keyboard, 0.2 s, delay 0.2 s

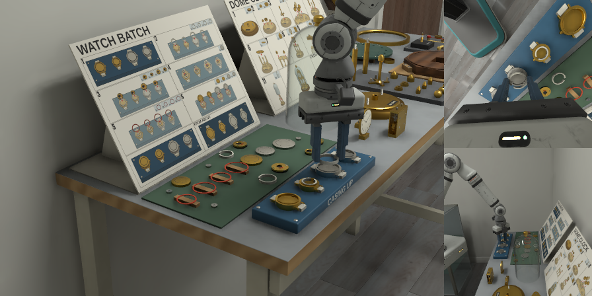R 198 503 1081, 1 100 0, -98 1 -19, 38. Camera 565, 0 41 91, 100 1 0

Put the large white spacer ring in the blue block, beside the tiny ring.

> d1 f7 s1 x8
